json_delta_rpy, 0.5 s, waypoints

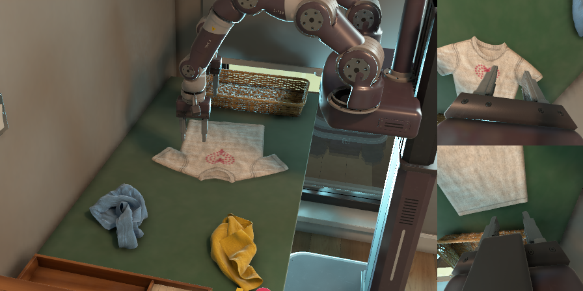R 540 -159 917, 1 1 -100, 99 11 1, 52. L 499 138 912, -1 0 -100, 99 16 -1, 52. Base. Camera 116 1473 1744, 19 -83 -53, -97 -24 2

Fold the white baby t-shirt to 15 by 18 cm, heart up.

{"right": {"position": {"x": 3.1, "y": -0.9, "z": -2.4}, "rotation": {"roll": -0.3, "pitch": -0.3, "yaw": 1.4}, "grip": 0.52}, "left": {"position": {"x": -1.0, "y": -1.7, "z": -2.2}, "rotation": {"roll": -0.3, "pitch": -0.4, "yaw": -1.3}, "grip": 0.52}, "base": {"forward": -0.2, "left": 0.1, "turn_left": 0.0}}
